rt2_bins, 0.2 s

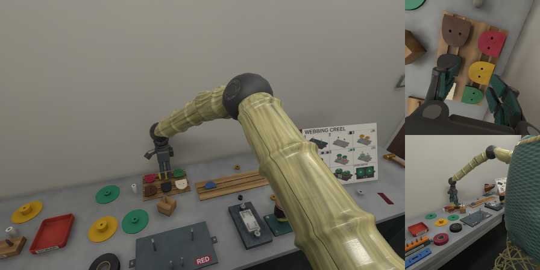R 834 176 73, 0 0 -100, 97 24 0, 70. Base. Camera 139 -2 737, 84 -1 -54, -2 -100 0

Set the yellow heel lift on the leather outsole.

0 134 133 121 128 128 131 95 128 128 128
